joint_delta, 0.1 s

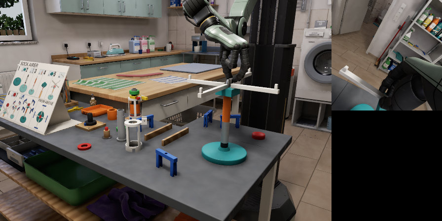R joints -10 40 69 41 -100 -69, 661 246 266, -5 6 -100, -1 100 6, 6, tips 19 43 148, 32 68 150, 9 69 149, -13 51 67. Torso joints 787. Base. Camera 1409 692 402, -67 -68 -28, -71 70 0

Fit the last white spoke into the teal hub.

R500498493499507494494t503525491i497487495m499488494r500500500 B500500500
